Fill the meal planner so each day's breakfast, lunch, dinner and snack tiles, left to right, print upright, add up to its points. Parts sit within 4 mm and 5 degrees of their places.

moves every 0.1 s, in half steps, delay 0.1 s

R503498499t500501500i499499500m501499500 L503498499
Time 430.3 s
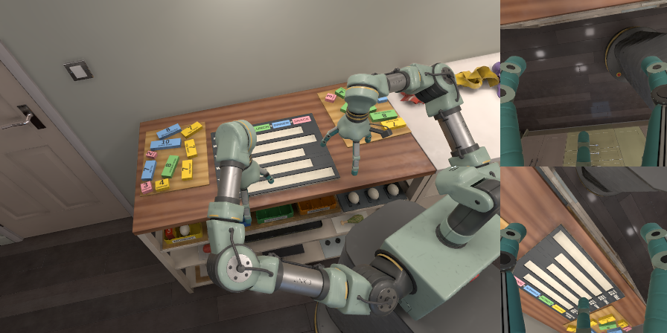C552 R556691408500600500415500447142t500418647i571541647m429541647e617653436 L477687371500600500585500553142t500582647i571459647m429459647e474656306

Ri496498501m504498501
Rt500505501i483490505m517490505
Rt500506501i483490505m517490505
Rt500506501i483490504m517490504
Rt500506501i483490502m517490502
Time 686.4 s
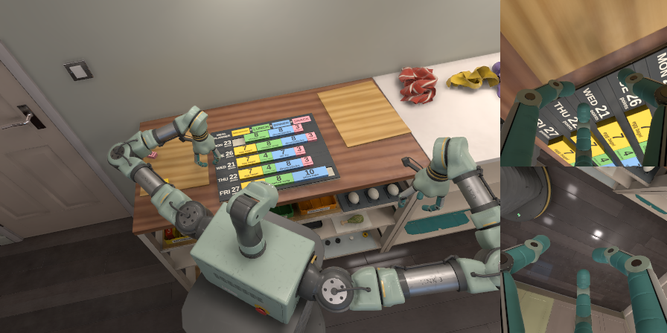C552 R607717375500600500600500510048t500446647i518511647m481510647e619681309 L427742447501600501480499598048t500555646i518489646m482490646e365697416

L370504436
L369508438499496502500
L373510439e450536368
L386512444
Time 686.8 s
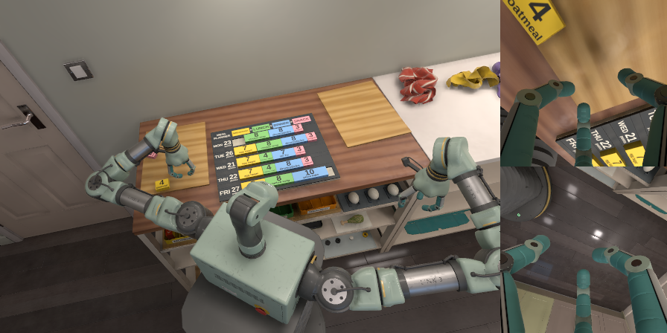C552 R607717375500600500600500510048t500446647i518511647m481510647e619681309 L403743435501600500478500598048t500555646i518489646m482490646e350704392

L404512453499498502500
L431508467
L457506478
L479502489
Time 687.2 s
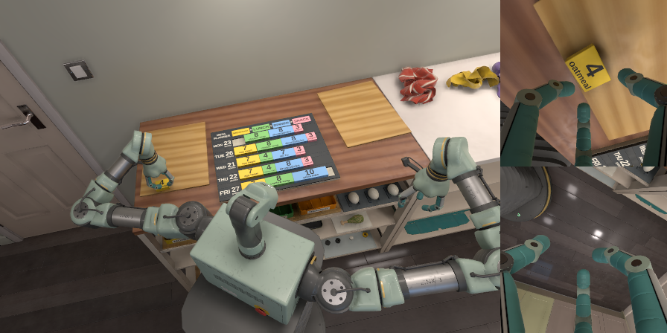C552 R607717375500600500600500510048t500446647i518511647m481510647e619681309 L384745426501600500477500597048t500555646i518489646m482490646e345708371

hold
hold
hold
L501506498
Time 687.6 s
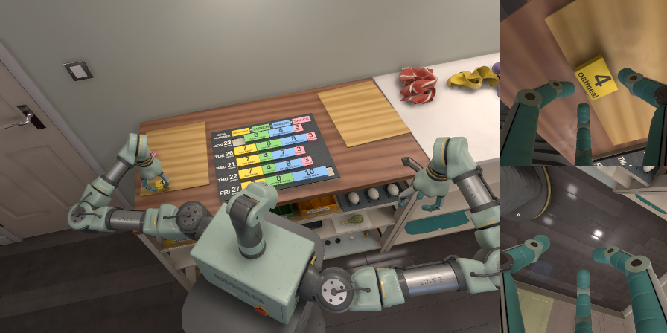C552 R607717375500600500600500510048t500446647i518511647m481510647e619681309 L381746425500600500477500597048t500555646i518489646m482490646e344707368

L503514499
L503522499
L501524498e501518498
L499518497
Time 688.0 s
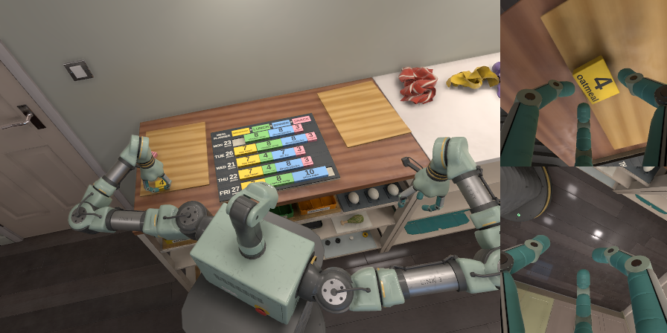C552 R607717375500600500600500510048t500446647i518511647m481510647e619681309 L381749425500600500477500597048t500555646i518489646m482490646e344708368

L499512497
hold
hold
hold
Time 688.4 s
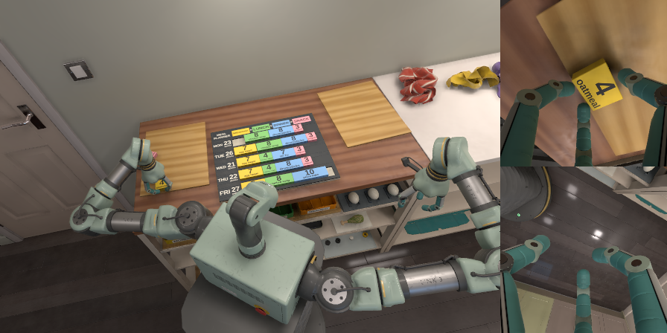C552 R607717375500600500600500510048t500446647i518511647m481510647e620681309 L381751425500600500477500597048t500555646i518489646m482490646e345711368

Lt500492500i493505500m508504500
hold
Li493504500m507504500
Lt500496500i496503499m505503499
Lt500494500i494504499m506505499
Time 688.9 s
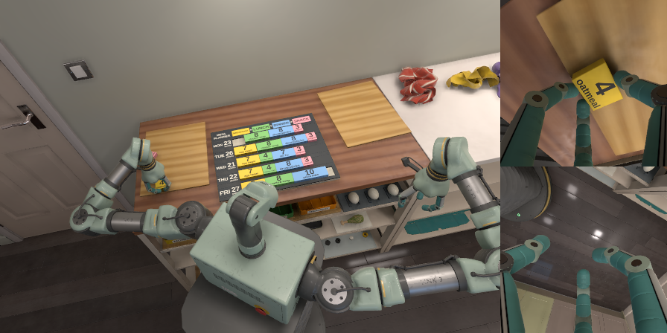C552 R607717375500600500600500510048t500446647i518511647m481510647e619681309 L381751425500600500477500597036t500549646i512492647m488492647e345711368

Lt500492500i493506498m508506498
Lt500491500i492507497m508507497
Lt500489500i492508496m508508496
Lt500487499i493508495m506508494
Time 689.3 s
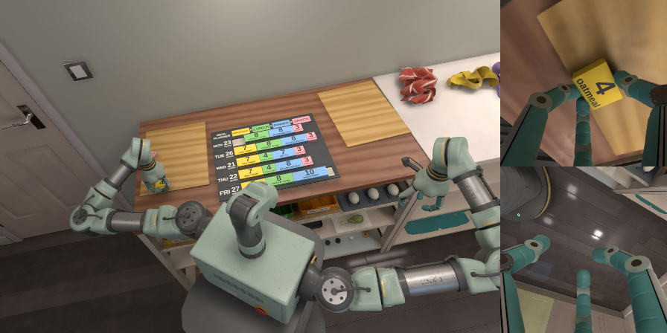C552 R607717375500600500600500510048t500446647i518511647m481510647e619681309 L381751425500600500477500597032t500549647i509494648m491494648e345711368

Lt500486498i495508495m503508495
hold
hold
hold
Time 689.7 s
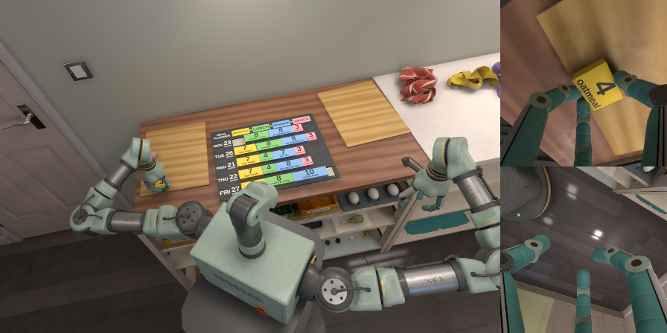C552 R607717375500600500600500510048t500446647i518511647m481510647e619681309 L381751425500600500477500597031t500548647i509494647m490494646e345711368

L499490497
L501480498
L503468499
L507462504
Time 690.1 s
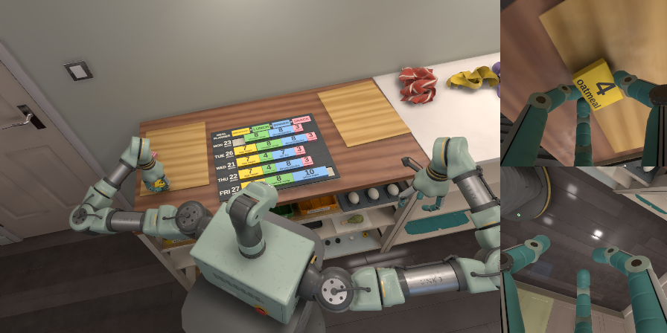C552 R607717375500600500600500510048t500446647i518511647m481510647e619681309 L381749425500600500477500597031t500548647i509494646m490494646e345710368

L522460514
L542464528e509470562
L566472545498502499500e517474590
L585480560e530480615
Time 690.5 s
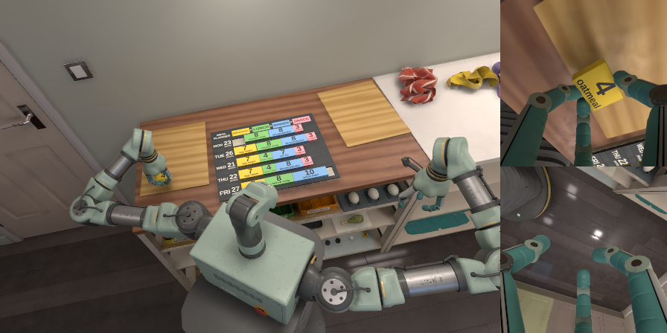C552 R607717375500600500600500510048t500446647i518511647m481510647e619681309 L386743428500600500477500597031t500548647i509494646m490494646e345706374

L602486570497502498500
L609490574497502498500
L611494575497502498500
L611496575498502499500
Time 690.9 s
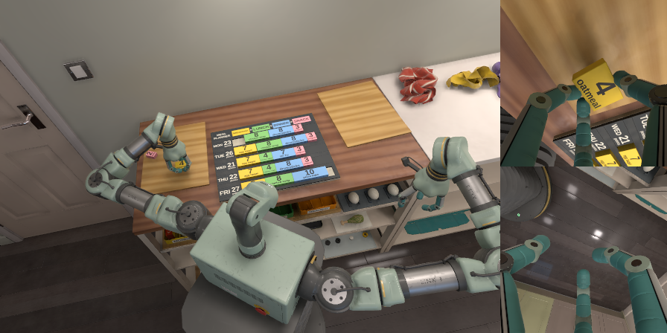C552 R607717375500600500600500510048t500446647i518511647m481510647e619681309 L406741442501600497479503598031t500548647i509494646m490494646e352702397

L611496575498502499500
L611496575498502499500
L611498575498504499500
L611502575498502499500e604486594
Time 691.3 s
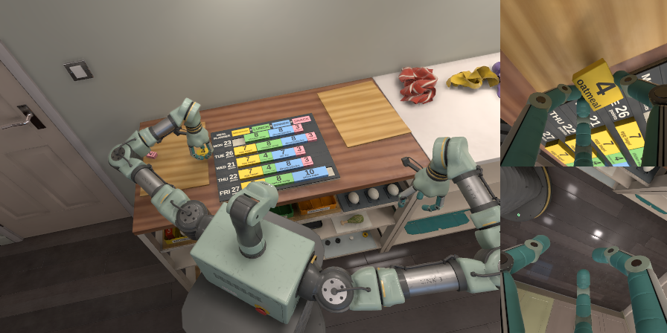C552 R607717375500600500600500510048t500446647i518511647m481510647e619681309 L424741455501600495480505598031t500548647i509494646m490494646e367698419

L611506575498502499500e607486585
L609506574498502499500
L597508567498502499500
L581508555
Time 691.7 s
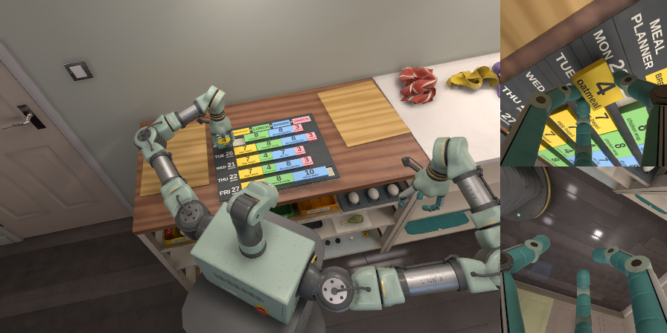C552 R607717375500600500600500510048t500446647i518511647m481510647e619681309 L445742470501600493481507598031t500548647i509494646m490494646e387695436

L557506537501502498500
L536504522501502498500
L517500510
L505498503
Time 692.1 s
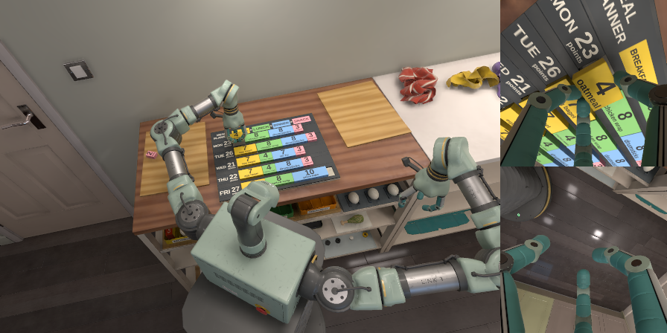C552 R608717375500600500600500510048t500446647i518511647m481510647e619681309 L458744479501600492483508598031t500548647i509494646m490494646e400695442

hold
hold
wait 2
L498506496506500501500
L499512494511502502500
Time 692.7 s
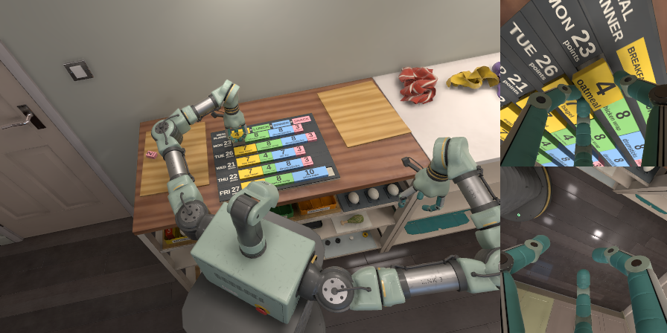C552 R607717375500600500600500510048t500446647i518511647m481510647e619681309 L459744479502600492483508598031t500548647i509494646m490494646e401695443

L499516494511502502500
L500514496
L504510498
L507506500
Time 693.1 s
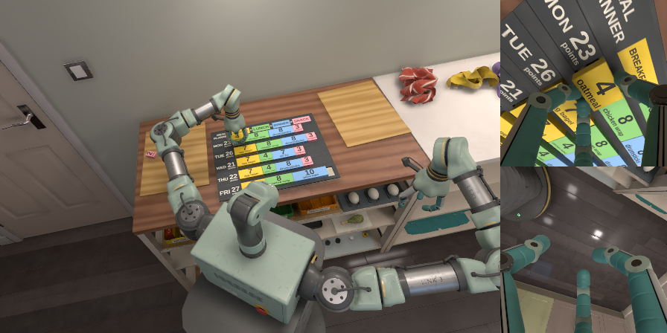C552 R607717375500600500600500510048t500446647i518511647m481510647e619681309 L459747479501600498483502599031t500548647i509494646m490494646e399697442

L507502500
L503504499
L499506497
L498508499
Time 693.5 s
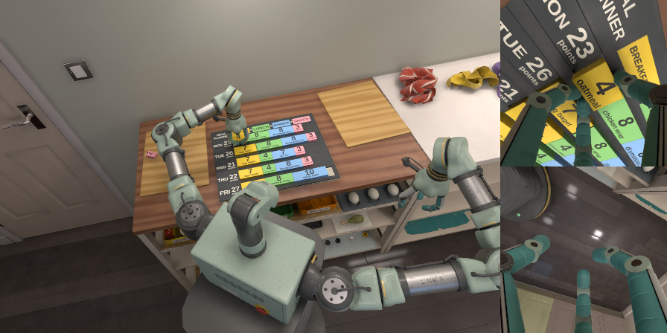C552 R607717375500600500600500510048t500446647i518511647m481510647e619681309 L460749479500600498483502599031t500548647i509494646m490494646e400698443

L497506501
L498502503
L498502499504500500500
L499502497508500502500
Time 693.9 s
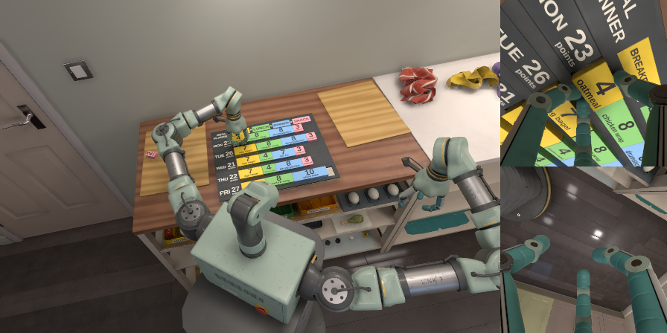C552 R607717375500600500600500510048t500446647i518511647m481510647e619681309 L460750479501600498483503599031t500548647i509494646m490494646e400699443

L498502496508500502500
L498502496504500500500
hold
hold
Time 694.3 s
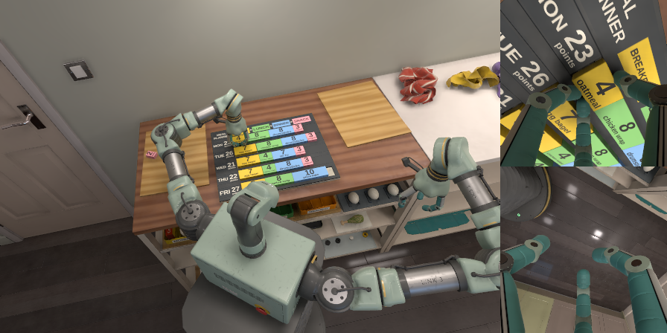C552 R607717375500600500600500510048t500446647i518511647m481510647e619681309 L460751479500600502483498599031t500548647i508494646m490494646e399699442

hold
Lt500509500i508496500m492496500
Lt500516499i507496499m493496499
Lt500522497i507496499m493496499
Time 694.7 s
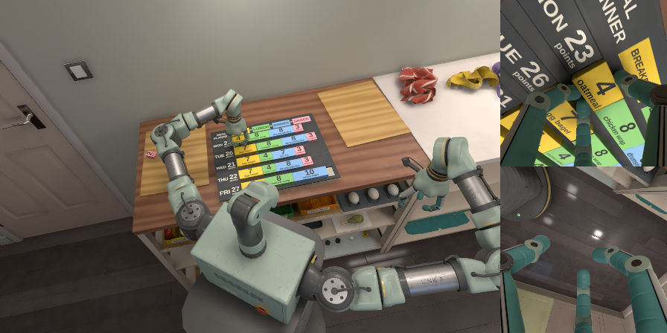C552 R607717375500600500600500510048t500446647i518511647m481510647e619681309 L460751479500600502483498599036t500551647i510493646m488493646e399699442

Lt500510499i507496500m494496500
Lt500496500i503499501m498499501
Lt500489501i501500501m500500501
Lt500490501i499501501
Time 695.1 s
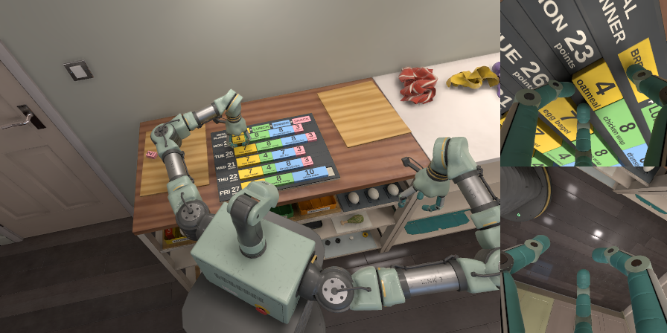C552 R607717375500600500600500510048t500446647i518511647m481510647e619681309 L459751479500600502483498599054t500562646i518489646m482489646e399699442

hold
Lt500497500m501501500
Li500501500
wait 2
L499490497
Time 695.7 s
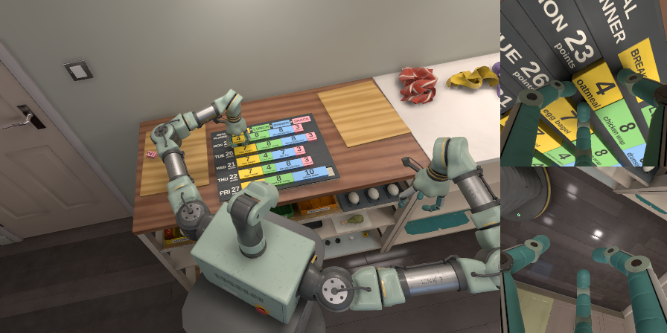C552 R607717375500600500600500510048t500446647i518511647m481510647e619681309 L459751479500600502483498599046t500554647i517490647m483490646e399699442

L498482496
L499472497
L498468496
L488466497500496500500
